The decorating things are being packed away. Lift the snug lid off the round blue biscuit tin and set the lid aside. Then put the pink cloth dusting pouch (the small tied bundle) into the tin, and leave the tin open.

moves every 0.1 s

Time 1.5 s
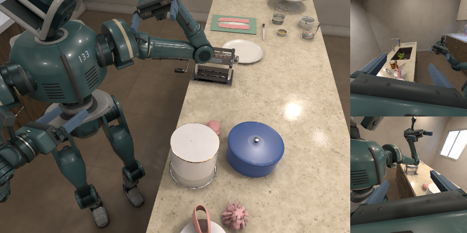C547 R432625370551507586580461455110e363682342 L484594423495507400407535508110e526654481

L500500500500500500460
L504503499501499501460
L511508496503497502460
L521515493506494504460
L530522490509491507468
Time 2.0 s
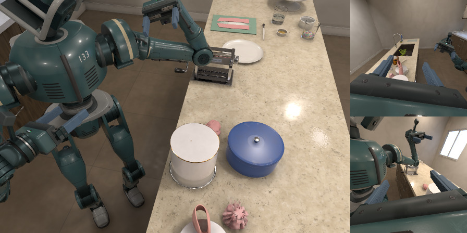C547 R432625370551507586580461455110e363682342 L491599421501513401405530503073e525657480

L535526488510489508500
L537528487511488508500
L538529487511488508500
L539530488511487508500
L538529488511487508500
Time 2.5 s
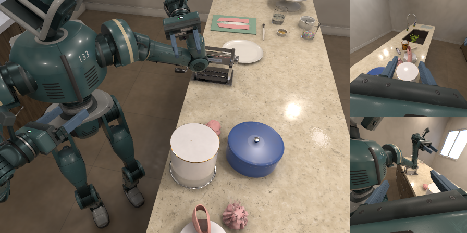C547 R432625370551507586580461455110e363682342 L512615414518535408402516486055e522665482

L538529488512487509500e496498521
L538529489512488509500e496493524
L538529489511488508500
L538529488511487508500
L537529488511487509500
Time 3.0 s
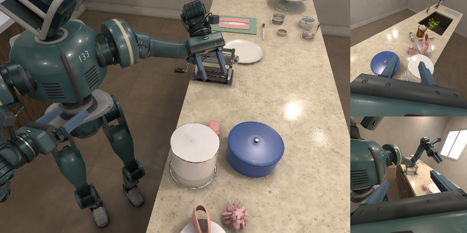C547 R432625369551507586580461455110e363682342 L533631408530557424406505466055e521663490

L537528489511488509500
L537528489511488508500
L538529489511488508500e507476499
L539530489511488508500e508487487
L538532489511487508500e508499475
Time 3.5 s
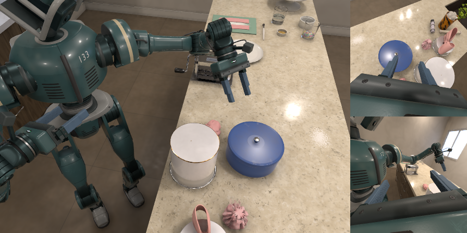C547 R432625370551507586580461455110e363682342 L554649402534577446416500446055e524653491

L534534489511488508500e507505468
L530535490511488508500e505509467
L526534491511488508500
L522537492508490506500
L519539491
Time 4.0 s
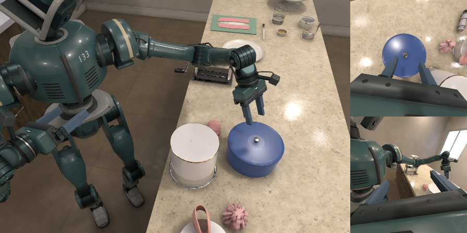C547 R432625369551507586580461455110e363682342 L568669398531590468428500430055e526657475

L514536493
L508526496500500500500
L503515498
hold
hold
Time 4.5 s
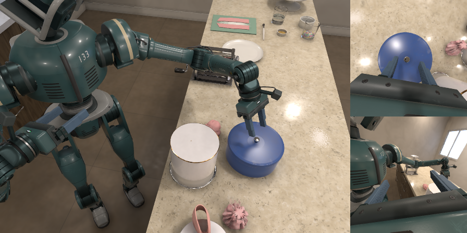C547 R432625370551507586580461455110e363682342 L571679396531590468428500430055e525661475

L500499500
hold
L500501499
L502507499
L503513499500499500500
L504517499
L504518498
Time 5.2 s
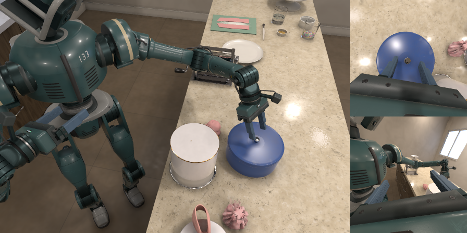C547 R432625370551507586580461455110e363682342 L572684396531590469429500430055e524662476

L503516498
L502514499
L501513499
L500511500
L500506500
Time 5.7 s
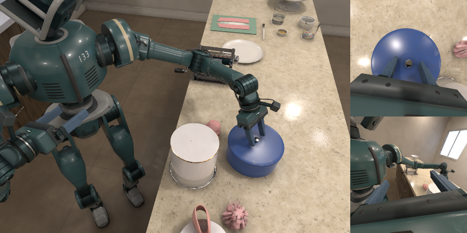C547 R432625370551507586580461455110e363682342 L573692395531590468429500430055e523664476

hold
hold
L500502500500500500460
L500505500500500500460
L500504500500500500460
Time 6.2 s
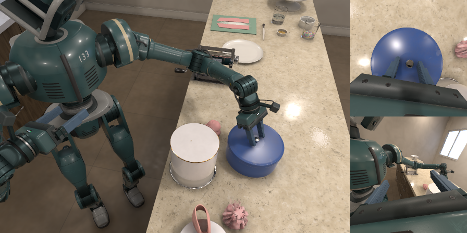C547 R432625370551507586580461455110e363682342 L574693396532589469429501430041e523665476

L499503499500500501460
L499503498500500501464
hold
hold
L501502500
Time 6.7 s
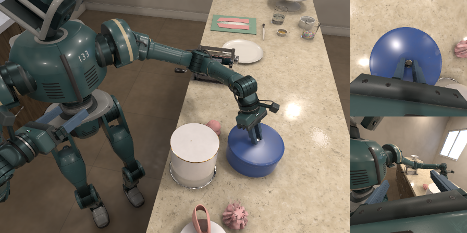C547 R432625370551507586580461455110e363682342 L573693395532589469429500430020e523665476

L501497500
L501490500
L500482500
L500479501
L500477500
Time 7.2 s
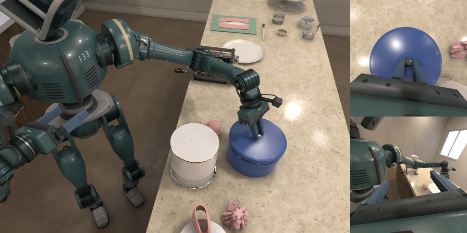C547 R432625370551507586580461455110e363682342 L574685395531590469429500429020e524663475

L500480500
L499488500
hold
hold
hold
L507500507500497500500
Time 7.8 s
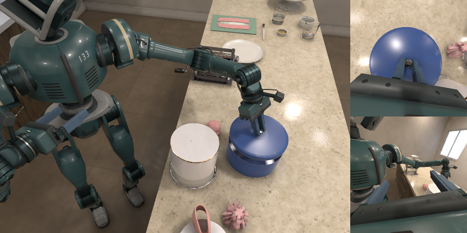C547 R432625370551507586580461455110e363682342 L573681395531590469429500429020e525661474

L514499516500493500500
L522499528500489500500
L529500537500486500500e499496517
L533500541500484500500
L536500543500482500500
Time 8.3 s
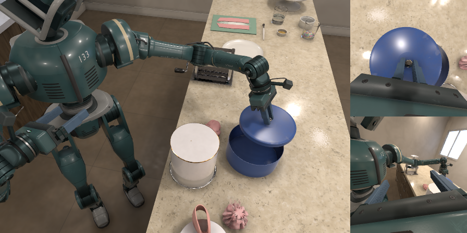C547 R432625370551507586580461455110e363682342 L586681411537590476446500416020e525658481

L536500543500482500500
L534503543500482500500
L530508538500482499500
L528515534500482499500
L523527528500487500500
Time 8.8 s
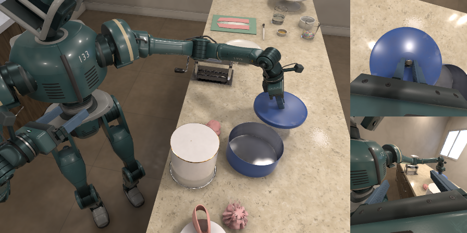C547 R432625370551507586580461455110e363682342 L604685433544589490478500403020e525655485

L518538523500493500500
L511543514
L505543506
L502534501
L500524500
